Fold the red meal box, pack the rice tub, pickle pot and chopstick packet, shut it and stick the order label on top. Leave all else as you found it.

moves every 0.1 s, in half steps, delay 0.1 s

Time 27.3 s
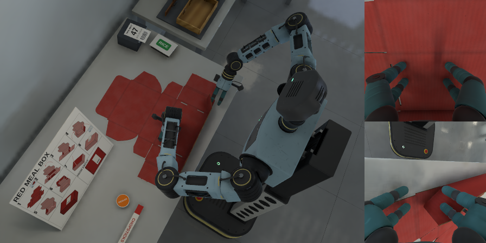C567 R580889440479586454463450422057t519463619i519537619m481536619r481463619e648795484 L527893396500600500545500589073t519545631i519456631m481457631r481546631e523820322

R433486444
R447488445
R463492445
R477496449i500504501
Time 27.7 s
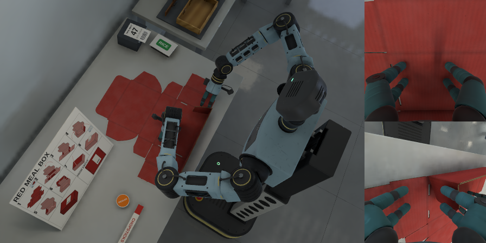C567 R570887434479586454463450422054t519463619i519534618m481536619r481463619e640796483 L527893396500600500545500589073t519545631i519456631m481457631r481546630e523820322

R488498463
R492500479t500501500i500501500m500499500r500501500
R483506494t500501499i500501499m500499499r500501499 L502514492t499503500i500497500m500496500r500502500
R468512505t500501500i500501500m500499500r500501500 L503504494t499502500
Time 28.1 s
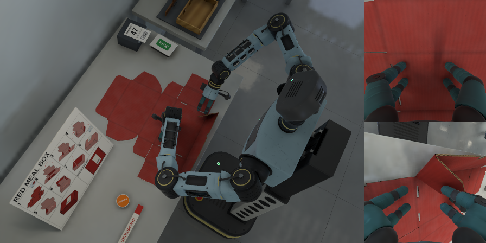C567 R567886427479586455463450422055t519463619i519535619m481536619r481463619e635797483 L527893396500600500545500589073t519545631i519456631m481457631r481546630e523820322

R460514514t500503499i500496499m500495499r500505499 L503490494500500500500
R463512524t500506499i500491498m500491498r500509498 L504474495500498500500t500499500i500500501m500498500r500498500
R472508532t500509497i500486496m500486496r500514496 L500462496502496499500i500501500
R483506542t500508497m500488496r500512496 L496460493503498498500t500496497i500504496m500504496r500495496
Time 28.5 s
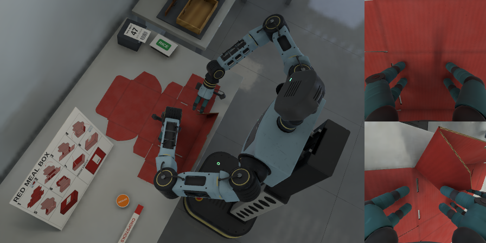C567 R561888429479586454463450422049t519467618i519532617m481532618r481467618e631799482 L527892396500600500544500590076t518547631i519454631m481454631r481547631e523819321

R487502549t500508495i500489494m500488494r500512494e500498500 L486470483507500496500t500495501i500505500m500507501r500494501
R487502554t500504497i500495496m500495496r500505496 L473482474510504494500t500490500i500514500m500515499r500486500
R483500551500498500500t500504495i500497495m500497495r500503495 L460492463516506491500t500496493i500504493m500504493r500497493
R480500549502496499500t500496498i500508499m500509499r500492499 L452500456517508490500t500494498i500510498m500509498r500490498
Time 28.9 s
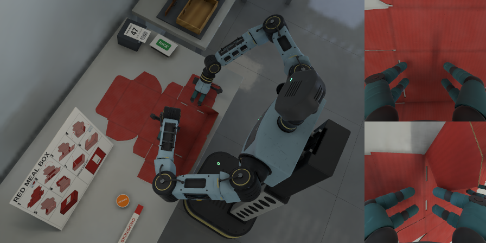C567 R559889437479586454463450422027t519476613i519519612m481519613r481481613e631799482 L525886394502600503544496590065t518541630i519460630m481460630r481540630e522817317

R472500544503494501500t500495500i500510501m500509501r500491501 L448502454519510489500t500504496i500496494m500496494r500504494
R467500542504490500500t500499498i500505499m500505498r500496498 L447504452521510488500t500498492i500500492m500500492r500500492
R460498539504488500500t500499500i500504501m500504500r500496500 L447504452521510488500t500499492
R458498538504488500500i500501500m500501500r500499500 L447506452521510488500t500496493i500502493m500502493r500498493e504486447
